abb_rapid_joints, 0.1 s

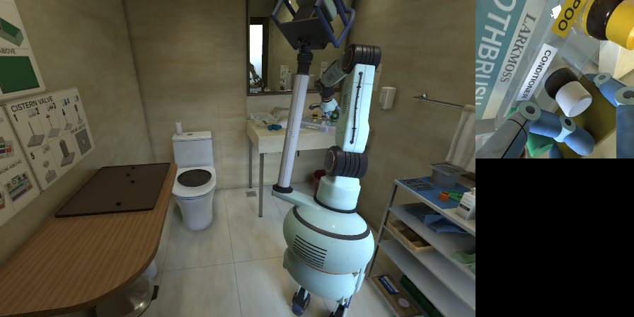R joints -39 5 102 -40 45 64, 467 256 166, 53 -2 -85, 85 -3 53, 56, tips 0 29 96, 33 23 148, -33 22 148. Torso joints 156. Base. Camera -877 -217 516, 67 61 -41, 66 -75 -2
MoveAbsJ [-39.3,5.0,102.1,-39.7,44.9,63.5], vmax, fine, tool0;
g_MoveTo 56.2;
Set_thumb [0.0,28.5,96.4];
Set_index [33.2,22.7,147.7];
Set_middle [-32.7,22.4,147.6];
Set_torso [156.3];
Set_base [0.0,0.0,0.0];

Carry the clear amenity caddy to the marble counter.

MoveAbsJ [-39.3,5.4,100.9,-38.0,46.1,61.9], vmax, fine, tool0;
g_MoveTo 41.0;
Set_thumb [0.0,30.6,100.6];
Set_index [16.5,12.9,143.7];
Set_middle [-16.9,11.9,143.6];
Set_base [23.3,15.7,-0.7];
